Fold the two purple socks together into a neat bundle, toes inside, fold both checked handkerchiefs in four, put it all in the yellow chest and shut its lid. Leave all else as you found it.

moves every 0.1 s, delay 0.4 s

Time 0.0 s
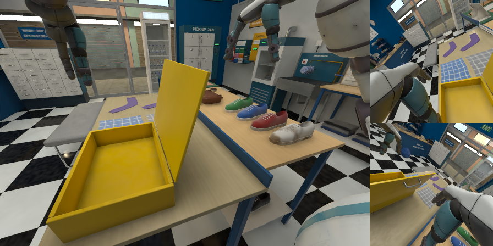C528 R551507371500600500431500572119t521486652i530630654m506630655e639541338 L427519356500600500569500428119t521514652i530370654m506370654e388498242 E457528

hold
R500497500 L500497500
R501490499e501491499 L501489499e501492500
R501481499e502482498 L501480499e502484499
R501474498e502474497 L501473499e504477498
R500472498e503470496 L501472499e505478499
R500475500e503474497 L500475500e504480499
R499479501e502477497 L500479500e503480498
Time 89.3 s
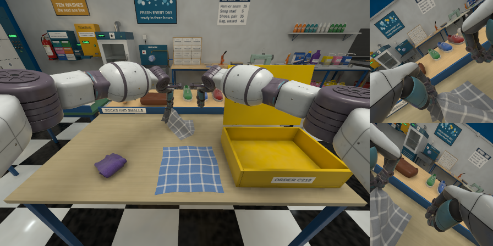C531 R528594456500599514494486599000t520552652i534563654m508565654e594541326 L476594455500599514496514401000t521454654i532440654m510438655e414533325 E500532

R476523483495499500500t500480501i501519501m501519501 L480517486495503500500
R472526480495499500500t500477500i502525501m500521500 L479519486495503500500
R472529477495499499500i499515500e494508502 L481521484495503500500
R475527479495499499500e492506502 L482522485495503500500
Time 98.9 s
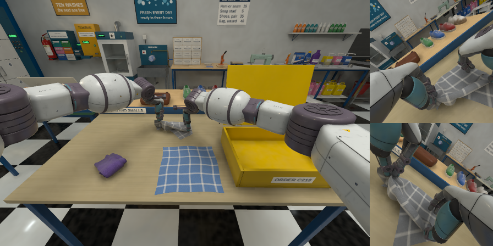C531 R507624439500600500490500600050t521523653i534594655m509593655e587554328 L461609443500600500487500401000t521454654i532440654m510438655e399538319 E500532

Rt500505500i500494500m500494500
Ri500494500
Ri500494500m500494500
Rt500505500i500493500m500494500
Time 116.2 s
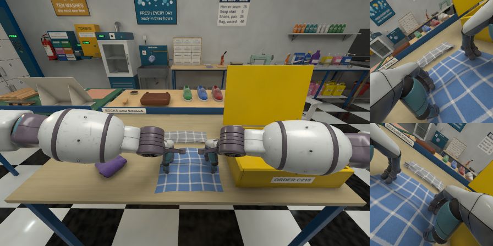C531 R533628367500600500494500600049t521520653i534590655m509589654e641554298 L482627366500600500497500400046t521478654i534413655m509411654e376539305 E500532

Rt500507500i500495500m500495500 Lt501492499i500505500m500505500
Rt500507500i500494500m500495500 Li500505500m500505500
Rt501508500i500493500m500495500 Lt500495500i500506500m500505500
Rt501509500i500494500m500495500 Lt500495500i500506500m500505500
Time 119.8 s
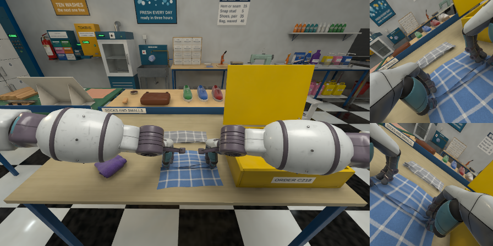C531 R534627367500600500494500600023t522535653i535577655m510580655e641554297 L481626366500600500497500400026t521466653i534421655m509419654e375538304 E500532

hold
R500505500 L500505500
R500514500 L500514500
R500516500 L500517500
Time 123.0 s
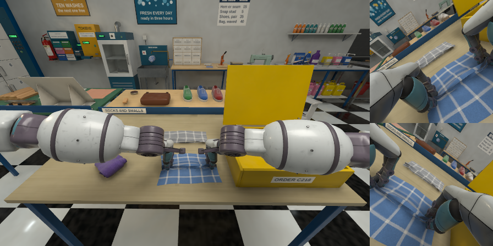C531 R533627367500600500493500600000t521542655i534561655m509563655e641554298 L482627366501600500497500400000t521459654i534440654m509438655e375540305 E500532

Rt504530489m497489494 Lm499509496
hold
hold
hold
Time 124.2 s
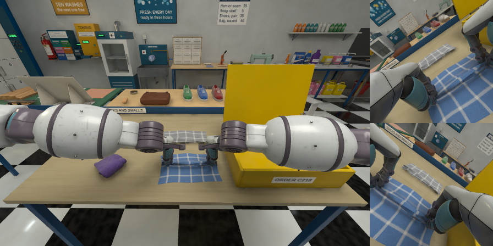C531 R533622367499600501494499600000t520543654i533559654m508563654e641552297 L482621367501600500497500400000t521455653i533438655m510438653e375536304 E500532

R496469534504500500500 L496470535504500500500e504487501
R496473536504500500500 L495475537504501500500e505490502
R495480536504500500500 L495481536504501500500e508491504
R495487532504500500500 L495488532503500500500e506497504
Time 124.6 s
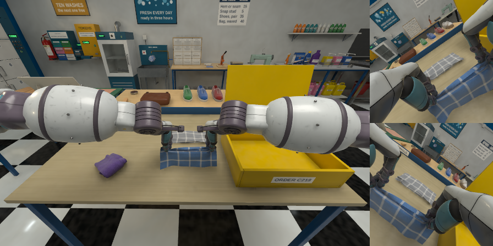C531 R532606376500600505494495600000t520543654i533559654m508563654e640545299 L480606376500600505497505400000t521455653i533438655m510438653e375530303 E500532

R497491527504500500500 L496491526504500500500e506499504
R498493520504500500500 L498493520504500500500
R499496511 L498496511503500500500
hold
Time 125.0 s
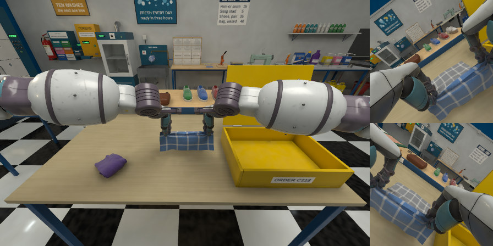C531 R530596391500600510494490599000t519543654i533559654m508563654e634541304 L478596391500600510496510401000t521455653i533438655m510438653e377525304 E500532

hold
hold
hold
hold
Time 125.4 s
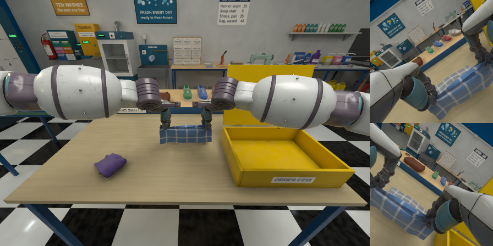C531 R529593398500599513494487599000t519543654i533559654m508563654e631540306 L477594398500599513496513401000t521455653i533438655m510438653e378524305 E500532

hold
hold
L500500500
hold
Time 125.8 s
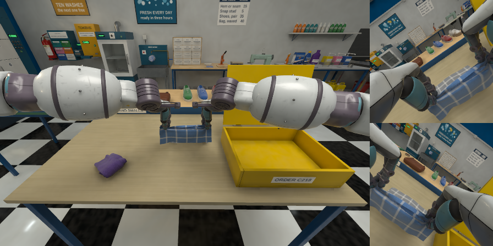C531 R529593398500599514494486599000t519543654i533559654m508563654e631540306 L477594398500599514496514401000t521455653i533438655m510438653e378525305 E500532

hold
hold
hold
hold
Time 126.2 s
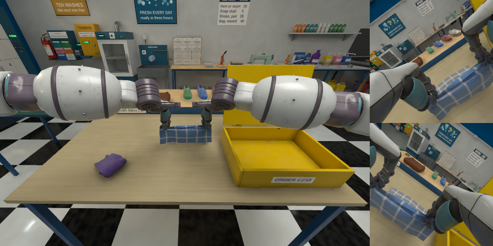C531 R529593398500599514494486599000t519543654i533559654m508563654e631540306 L477594398500599514496514401000t521455653i533438655m510438653e378525305 E500532

hold
hold
hold
hold
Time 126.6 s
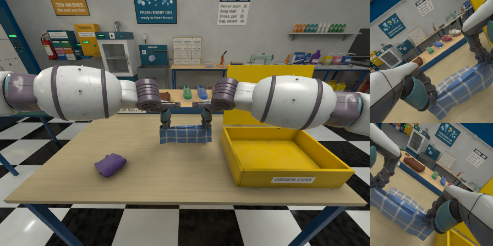C531 R529593398500599514494486599000t519543654i533559654m508563654e631540306 L477594398500599514496514401000t521455653i533438655m510438653e378525305 E500532

hold
hold
hold
hold
hold
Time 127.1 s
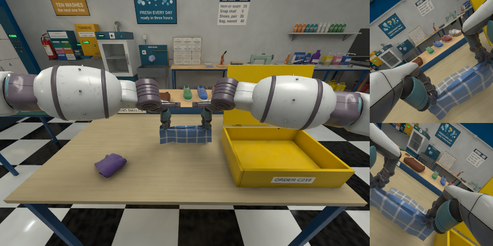C531 R529593398500599514494486599000t519543654i533559654m508563654e631540306 L477594398500599514496514401000t521455653i533438655m510438653e378525305 E500532

R501501499 L500501499
R501507493501500500500 L500507493501500500500
R500514486502500500500e508506494 L500514486502500500500
R500520479503500500500e510508492 L500520479503500500500
R500523476503500500500e511511491 L500523475503500500500
R501526473503500500500e510514491 L500524473503500500500
R501526472502500500500e510514491 L500526472502500500500
R501525470502500500500e511513490 L500525471502500500500
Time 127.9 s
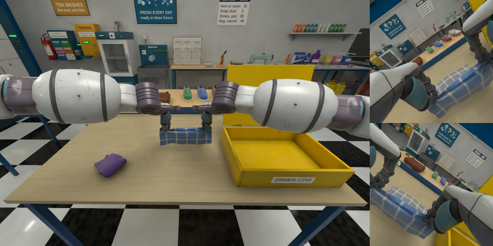C531 R529596395500599515494485599000t519543654i533559654m508563654e632542305 L477597395500599515497515401000t521455653i533438655m510438653e377526304 E500532

R500524470502500500500 L500524469502500500500
R500524469502500500500 L500523469502500500500
R500522469502500500500 L500523468502500500500
R500521468502499500500e507513491 L500522468502500501500
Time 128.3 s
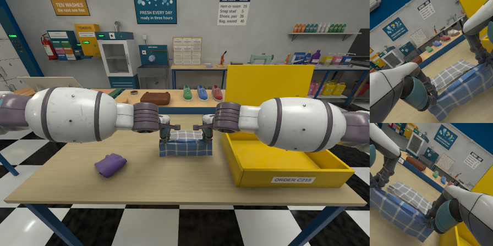C531 R529606385500598520494480598000t519543654i533559654m508563654e637547302 L477606384500598519496519402000t521455653i533438655m510438653e373532302 E500532

R501520468e507511491 L500520468
R501517470501500499500e506510493 L500516471501500500500
R500514474e505508495 L499514474
R500511480e504506496 L499511480
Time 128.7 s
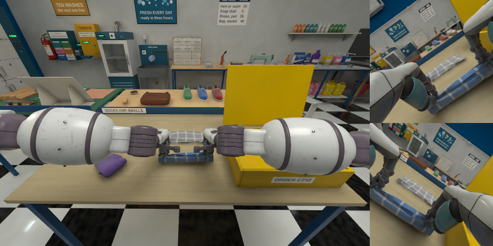C531 R529616372499597523494477597000t519543654i533559654m508563654e641554298 L478616371501597523497523403000t521455653i533438655m510438653e370539300 E500532

R500509485499500500500t505529490e502504497 L500508485t503475491m498508496
R501505492t504520493i499500500m500497497 L500505492t502483494i499505498m499501498
Rt503503497i501512501m501510499 Lt501500498i501488501m500489500
R500500500t502490499i501521501m501516500 Lt500511500i501481501m500483501
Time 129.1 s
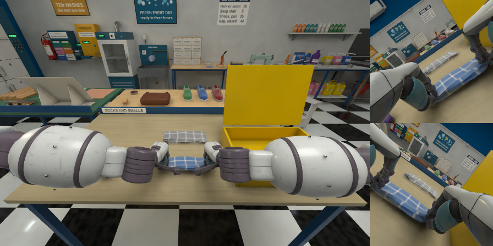C531 R530623359500597525494475597000t519543654i533559654m508563654e643559294 L478624358500597525496525403000t521455653i533438655m510438653e368545298 E500532

Rt501485500i500515498m501518501 Lt500516500i500482500m500482501
Ri500514499 Lt499513501i500487499
Rt500495500i500507500m500504500 Lt500505500i500495499m500495500
Rt500499500
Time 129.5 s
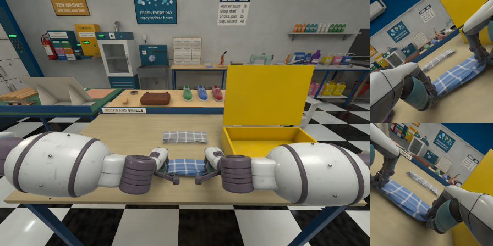C531 R530625356499597525494475597000t520546653i534564655m508567653e644559294 L478626355500597524497524403000t522453652i534435655m509434653e367546298 E500532

hold
Rt500501500
hold
hold
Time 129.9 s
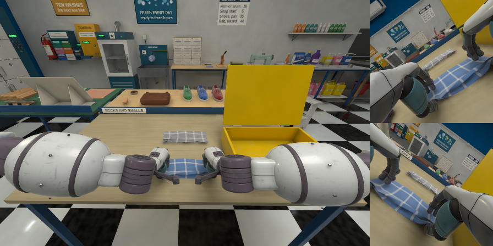C531 R530625356500597524494476597031t521532653i534583654m509584654e644559294 L478626355500597524496524403031t521468653i534417654m509416654e367545298 E500532

R500500496 L500499488
R500500492 L500496476
R500499488 L500483470m500501500e494492495
R500498486 L498468474e493481493
R501497484 L495454485e491472489
R501496484500499500500 L490449497e485468483
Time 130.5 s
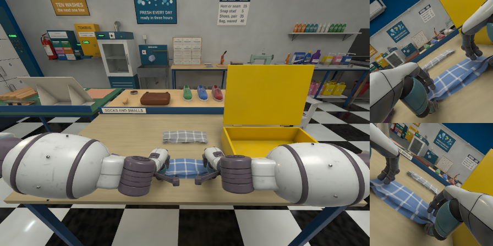C531 R530625354500597524494476597030t522533653i534584654m509583654e644559293 L478625352500597524496524403031t522468653i534417654m509416654e367546298 E500532

R500491485499493499500 L480449507498500501500
R499486487498486498500t500497500i500502500m500503500 L471455513497500501500t500502500i500497500m500497500
R499480492498483497500t500494500i500506500m500506500 L461466518497499500500t500506500i500494500m500493500
R497478496497481497500t500491500i500509500m500509500e515476485 L455476521497499500500t500509500i500491500m500490500
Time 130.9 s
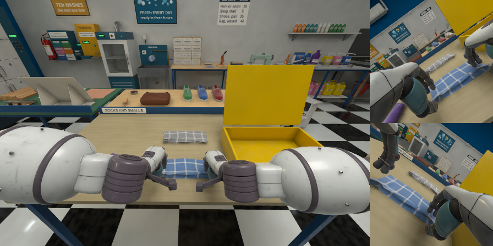C531 R530624349499597525494476597030t522533653i534584654m509583654e645560292 L476611343501597525496525403031t522468653i534417654m509417654e364540294 E500532

R494478501497481498500t500489500i500510500m500510500e510475489 L450483523496499500500t500511500i500490500m500489500
R491479506497481498500t500491500i500509500m500509500 L449485524497499500500t500509500i500491500m500491500
R488483510497481498500t500494500 L449486524497499500500
R485488513497480498500 L449486523497499500500e484500467
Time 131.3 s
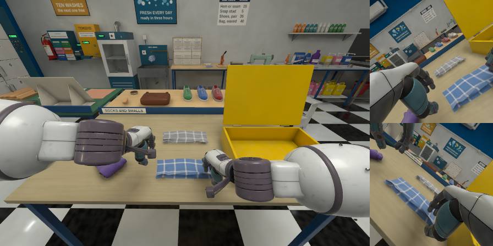C531 R530618344498597523475478594039t521529653i534588654m509588654e650555287 L463595349500598521497521402039t521472653i534412654m509412654e354530281 E500532

R482492514497480498500 L449486523497499500500
R481495514497481498500e489482514 L450486523497499500500
R480497514497481498500 L449486524497499500500
R480499515497481499500 L449487524498499500500
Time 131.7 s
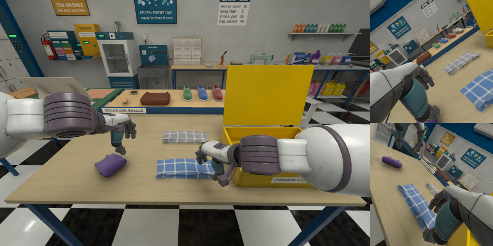C531 R525610346496598518449483584059t521519653i534598654m509598654e652546285 L442588358500599516498516401060t521482653i534402654m509402654e344531265 E500532

R481502515497481498500 L449488523498499500500
R481501515497481498500 L450486523497499500500
R482502513497481498500 L450486523497499500500e498498494
R483503512497481498500 L450486523497499500500e499495496
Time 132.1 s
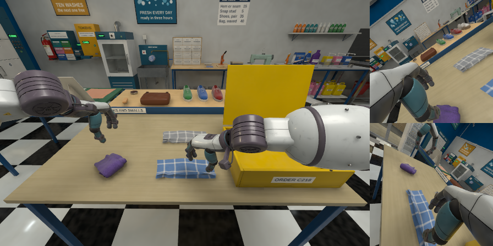C531 R517608352495599513427488567060t521518653i534598654m509598654e647539291 L421582367500599512499512401060t521482653i534402654m509401654e339530254 E500532

R485504511497481498500 L450486523498499500500
R487505510497481498500 L451487523498499500500
R488504509497481498500 L453487522497499501500
R489504507497481498500 L457488520497499501500
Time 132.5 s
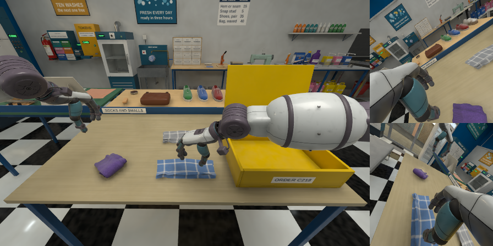C531 R510610357496600508411493545060t521518653i534598654m509598654e639535299 L400577376501600507500507400060t521482653i534402654m509401654e338532250 E500532

R492504506498481498500 L465491516497499500500
R494503505498482498500 L475494512498499500500e504493508
R496502503498489498500 L487496507
R499500501499496499500 L496497502500500501500
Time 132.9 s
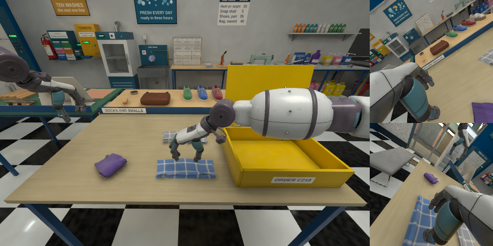C531 R504611361497600503402497519060t521518653i534598654m509598654e631537306 L380571385501600503501503400060t521482653i534402654m509401654e338530251 E500532

R500500499
hold
hold
hold
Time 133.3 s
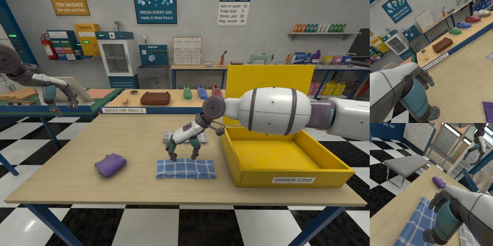C531 R502612362500600500400500499060t521518653i534598654m509598654e625542311 L371569389501600500502500400060t521482653i534402654m509401654e340528254 E500532

R500501501
hold
L500500500
hold
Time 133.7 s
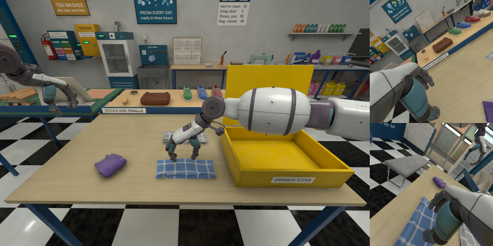C531 R502612362500600500400500499060t521518653i534598654m509598654e624542311 L371569389500600500501500400060t521482653i534402654m509401654e340528254 E500532

hold
R499509496e500500500
R498517492
R498524491
R499526493
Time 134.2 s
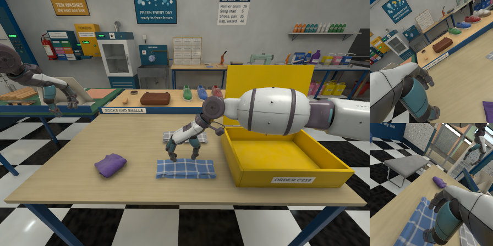C531 R502612362500600500400500499060t521518653i534598654m509598654e624542312 L371569389500600500501500400060t521482653i534402654m509401654e340528254 E500532

R500526496e500511500
R500522498e500508500
R499516500e497506502
R500511500
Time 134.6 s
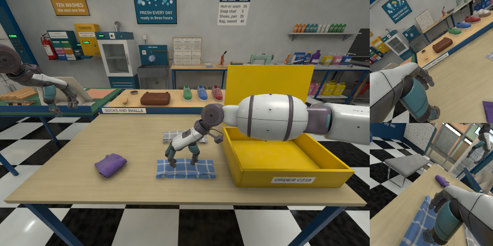C531 R501620359500600500400500499060t521518653i534598654m509598654e624544312 L371569389500600500501500400060t521482653i534402654m509401654e340528254 E500532

R500506500
Rt500505500i500497500m500497500
Rt500507500i500495500m500496500
Rt500506500m500496500
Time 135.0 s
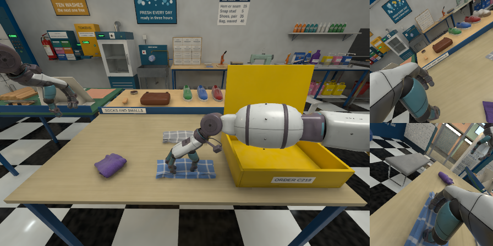C531 R501627359499600500400499499060t521518653i534598654m509598654e624548312 L371569389500600500501500400060t521482653i534402654m509401654e340528254 E500532

Ri500495500m500496500
Rt500505500m500496500
Ri500496500m500496500
Ri500496500m500496500
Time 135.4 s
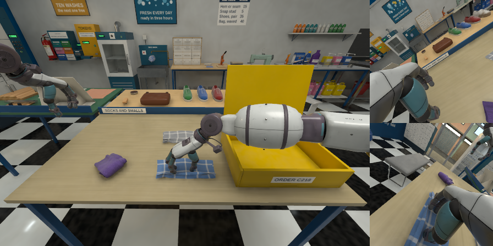C531 R501627359499600500400499499055t521520653i534596654m509595654e624548312 L371569389500600500501500400060t521482653i534402654m509401654e340528255 E500532

Rt500505500i500496500m500496500
Ri500496500m500496500
Rt500505500i500496500m500496500
Rt500506500i500496501m500496501
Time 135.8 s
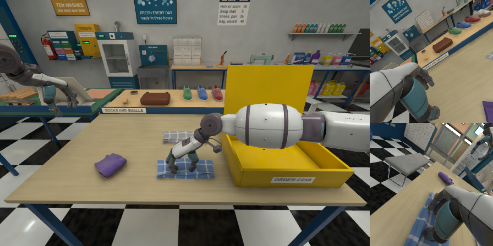C531 R501627359499600500400499499050t521522653i534593654m509590654e624548312 L371569389500600500501500400060t521482653i534402654m509401654e340528255 E500532

Ri499496501m500496501
Rt500506500i499495500m500495500
Rt500505500i500493500m500494500
Rt500506500m500494500
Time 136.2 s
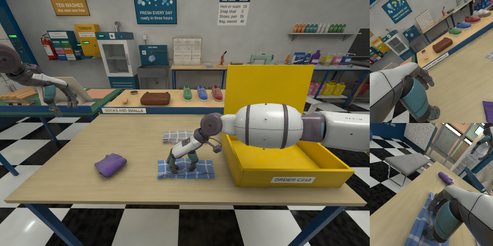C531 R501627359499600500400499499044t521524654i534591654m509585654e624548312 L371569389500600500501500400060t521482653i534402654m509401654e340528255 E500532

Rt500506500i500493500m500495500
Rt500506500i500499500m500494500
Rt500507499m500494499
Rt500508499m500494499
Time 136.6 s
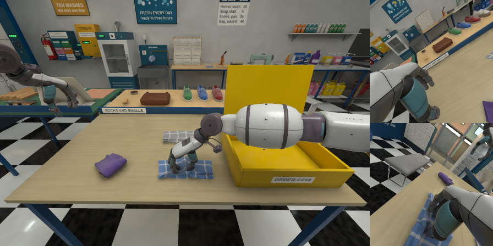C531 R501627359499600500400499499033t521529654i534586655m509579655e624548312 L371569389500600500501500400060t521482653i534402654m509401654e340528255 E500532

Rm500495500
Rt500505500m500496501
Rt500504500m500495500
Rt500505500m500494500
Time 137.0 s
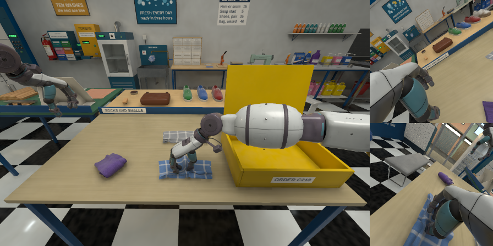C531 R501627359499600500400499499023t521535654i534584655m509571654e624548312 L371569389500600500501500400060t521482653i534402654m509401654e340528255 E500532

Rt500506500m500494500
Rt500507500
Rt500508499
Rt500509499
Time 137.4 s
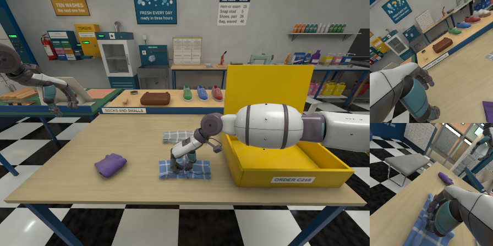C531 R501627359499600500400499499015t521540654i534584655m509565655e624548312 L371569389500600500501500400060t521482653i534402654m509401654e340528255 E500532

Rt500510498
Rt500509499
Rt500510498
Rt501510497i499495499m499496498
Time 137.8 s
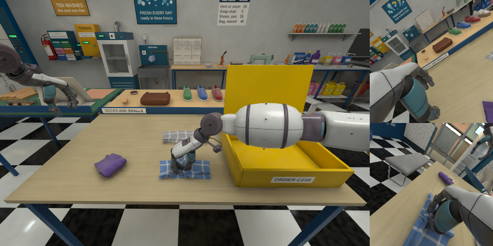C531 R501627359500600500400500499010t521543654i534584655m509561655e624548312 L371569389500600500501500400060t521482653i534402654m509401654e340528255 E500532

Rt502519494i499490498m499492496
Rt503527490i498486497m498488494
Rt503528489i499489497m498487493
hold
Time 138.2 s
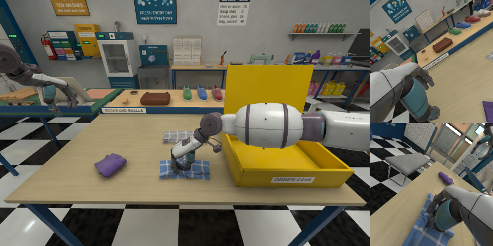C531 R501627359500600500400500499008t521545655i534584655m509562656e624548312 L371569389500600500501500400060t521482653i534402654m509401654e340528255 E500532

hold
hold
hold
R501503500
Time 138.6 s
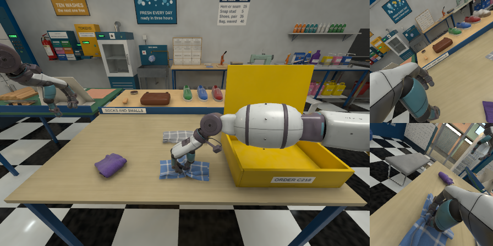C531 R501627359500600500400500499000t523551653i533571652m507561655e624548312 L371569389500600500501500400060t521482653i534402654m509401654e340528255 E500532

R501501500t500516494i500501500m501494496
R501498501t499496498i500509501m502510499
R500495501t497478501i501516502m501522500
R500493500t496472502i501516502m500527501
R500492500t498478501m500520500
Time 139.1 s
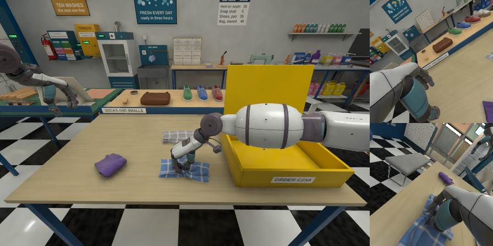C531 R501627359500600500400500499000t524552653i533572652m507562655e624548312 L371569389500600500501500400060t521482653i534402654m509401654e340528254 E500532

R500493500m500509500
R500494500t500497500m500502500
R500495500
hold
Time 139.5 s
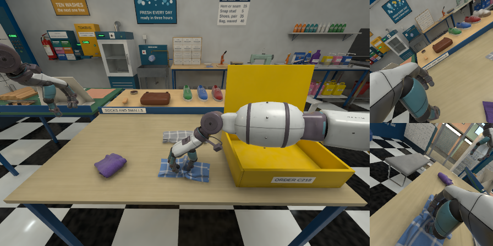C531 R501625359500600500400500499037t521530654i534589654m509587655e624547312 L371569389500600500501500400060t521482653i534402654m509401654e340528254 E500532

R500505500t500501500
R500514500e498505501
R500516500e498505501
R500512500e500503500
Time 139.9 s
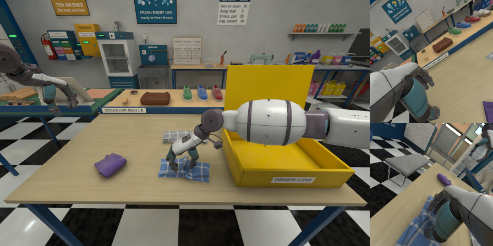C531 R501623359500600500400500499046t521525653i534591655m509591655e624546311 L371569389500600500501500400060t521482653i534402654m509401654e340528254 E500532

R500507499
Rt500502500i500499500m500498500
Rt501506500i500495500m500495500
Rm500495500
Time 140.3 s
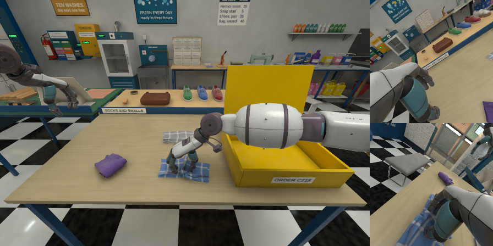C531 R501628359499600500400499499045t521525653i534590654m509591655e624548312 L371569389500600500501500400060t521482653i534402654m509401654e340528254 E500532

Rm500495500
Rt500505500i500495500m500495500
Rt500505500m500495500
Rt500506500i500495500m500495500
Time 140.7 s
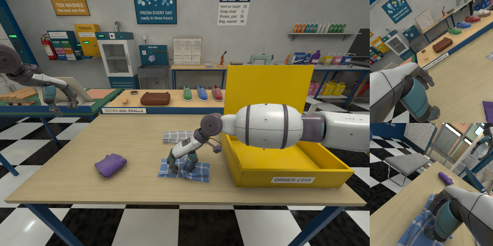C531 R501628359499600500400499499041t521527653i534588654m509588655e624548312 L371569389500600500501500400060t521482653i534402654m509401654e340528255 E500532

Rt500506500i500495500m500495500
Rt501506500i500495500m500494500
Rt501507499i500495500m500494500
Rt501508499i500495500m500494500
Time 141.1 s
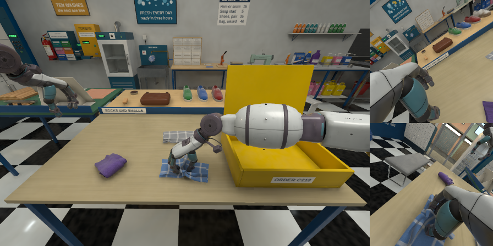C531 R501627359499600500400499499031t521531654i534584655m509582655e624548312 L371569389500600500501500400060t521482653i534402654m509401654e340528255 E500532

Ri500495500m500494499
Rt500505500i500495500m500494500
Rt500504500i500495500m500495500
Rt500504500i500495500m500495500
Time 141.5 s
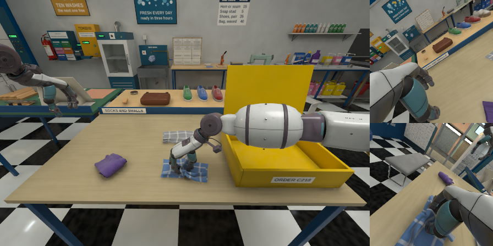C531 R501627359500600500400500499019t521537654i534578655m509575655e624548312 L371569389500600500501500400060t521482653i534402654m509401654e340528255 E500532

Rt500505500i500495500m500494500
Rt500506500i500495500m500494500
Rt500507500i500495500m500495500
Rt500503499i500494500m500498499
